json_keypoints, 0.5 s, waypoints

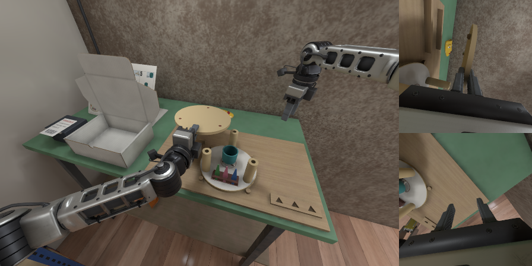R 528 -451 168, 0 0 -100, 51 -86 0, 52. L 510 -87 168, 87 -48 -10, 9 -5 99, 10. Base. Camera 124 -18 483, 75 -16 -64, -21 -98 0
{"right": {"points": [528.0, -450.9, 288.4, 509.8, -419.9, 168.5, 546.3, -481.5, 168.4]}, "left": {"points": [405.2, -28.5, 179.9, 510.8, -87.3, 182.7, 508.2, -85.7, 153.0]}, "base": [0.0, 0.0, 0.000]}

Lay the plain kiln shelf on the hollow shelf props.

{"right": {"points": [527.2, -451.1, 288.8, 509.4, -419.8, 168.9, 545.8, -481.4, 168.7]}, "left": {"points": [301.1, -81.4, 176.1, 405.9, -140.6, 177.5, 404.7, -139.8, 157.5]}}
